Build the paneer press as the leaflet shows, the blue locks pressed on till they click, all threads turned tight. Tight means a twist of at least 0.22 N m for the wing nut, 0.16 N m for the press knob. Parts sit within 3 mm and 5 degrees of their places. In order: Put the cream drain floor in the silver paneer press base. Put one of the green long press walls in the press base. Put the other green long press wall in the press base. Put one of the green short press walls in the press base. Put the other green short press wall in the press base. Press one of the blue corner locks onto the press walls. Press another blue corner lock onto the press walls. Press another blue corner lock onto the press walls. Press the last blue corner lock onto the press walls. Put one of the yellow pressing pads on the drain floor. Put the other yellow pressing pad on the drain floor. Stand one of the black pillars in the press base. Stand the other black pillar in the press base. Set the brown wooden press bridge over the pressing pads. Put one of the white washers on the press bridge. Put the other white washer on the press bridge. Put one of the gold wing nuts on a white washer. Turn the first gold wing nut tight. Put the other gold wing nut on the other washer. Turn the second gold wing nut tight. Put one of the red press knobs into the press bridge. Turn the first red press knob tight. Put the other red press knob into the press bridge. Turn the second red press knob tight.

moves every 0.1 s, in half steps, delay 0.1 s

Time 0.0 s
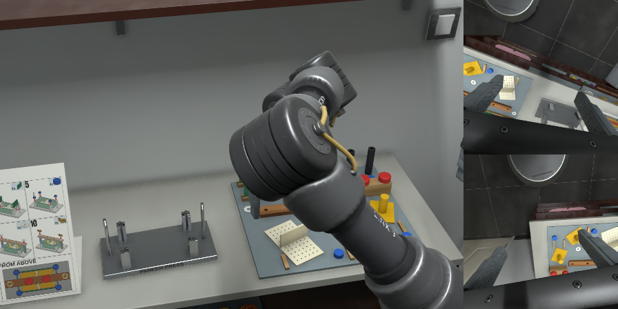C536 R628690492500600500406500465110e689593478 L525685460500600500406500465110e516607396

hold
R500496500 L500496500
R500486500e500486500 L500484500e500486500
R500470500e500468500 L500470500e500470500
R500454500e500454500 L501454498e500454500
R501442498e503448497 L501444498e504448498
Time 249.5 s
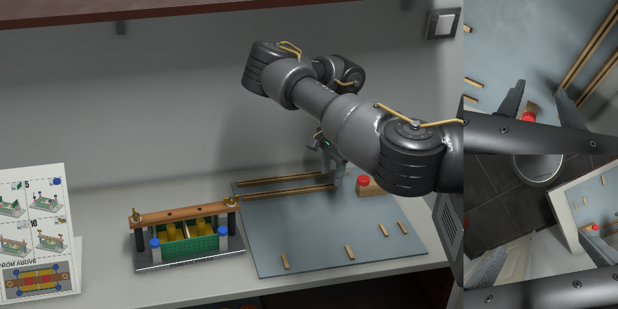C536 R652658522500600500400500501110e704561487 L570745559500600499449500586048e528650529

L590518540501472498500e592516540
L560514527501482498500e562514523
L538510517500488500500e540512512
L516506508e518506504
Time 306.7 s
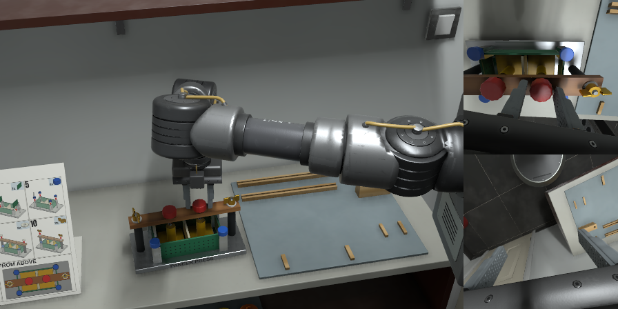C536 R652658521500600500400500501110e705561488 L480737522500600500599500513041e479644466

L501500498500368500500
L500500500500368500500
L500500500500370500500
L500498500500370500500e500496500
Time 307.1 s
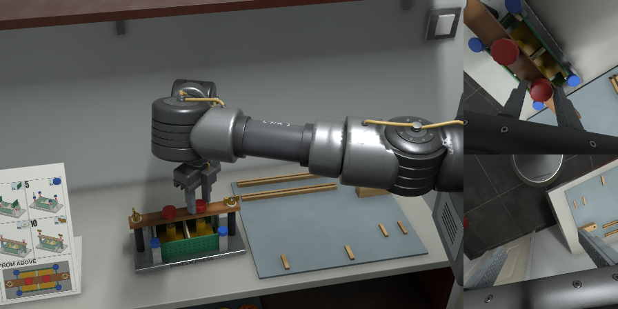C536 R652658522500600500400500501110e705561488 L480738522500600500554500584041e479645466

L500500500500370500500
L502500501500368500500
L502500501500368500500
L501498498500368500500
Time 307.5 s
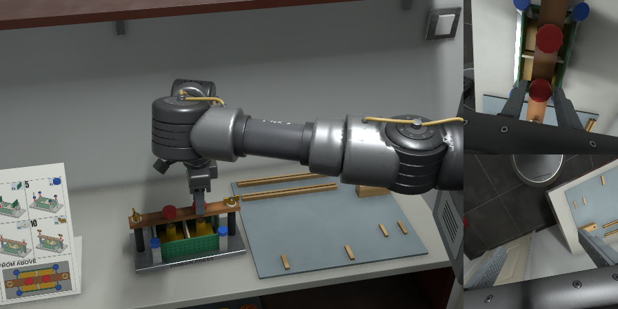C536 R652658521500600500400500501110e705560489 L480738522500600500472500596041e479645466

L500498500500366500500
L501500498500368500500
L500500500500368500500
L500500500500394500460
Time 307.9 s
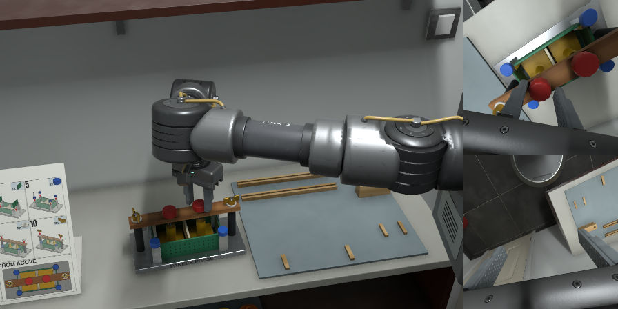C536 R652658521500600500400500501110e705560489 L480737522500600500409500541041e479646466

L500500500500440500500
hold
hold
hold
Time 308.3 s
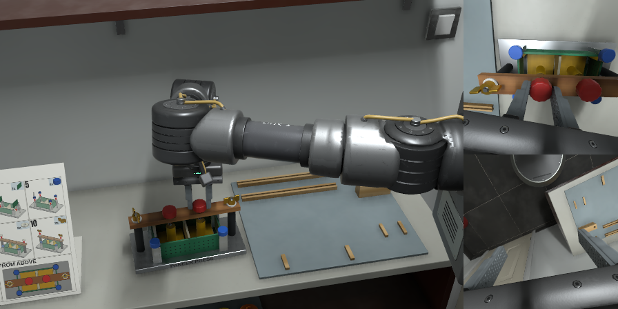C536 R652658522500600500400500501110e705560489 L480738522500600500400500494032e479646466

hold
L500500500500526500500e498492499
L500500500500572500500
L500500500500612500500
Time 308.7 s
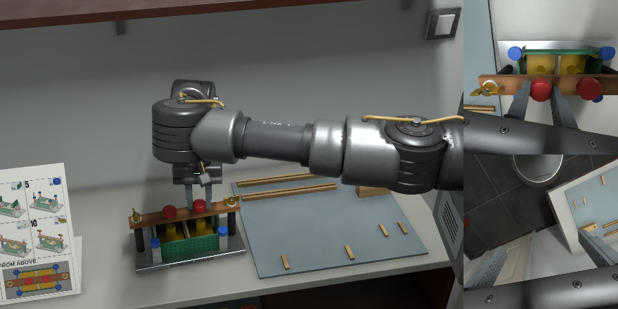C536 R652658522500600500400500501110e705560489 L480738522500600500400500504031e479646466

L500500500500628500500
L498500499500630500500
L498500499500630500500
L498500499500632500500
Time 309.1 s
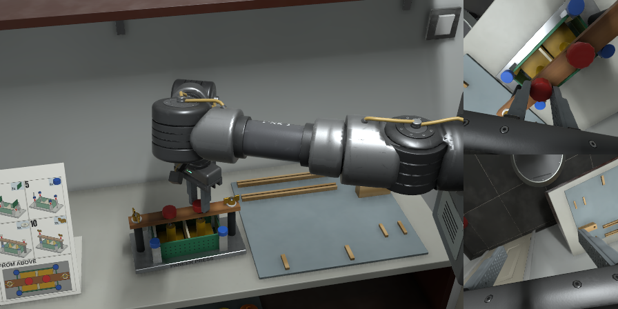C536 R652658522500600500400500501110e705561489 L480738522500600500443500582031e479646466

Re500502500 L498500499500632500500e500492500
L498500499500632500500
L498500499500632500500
L498500499500632500500
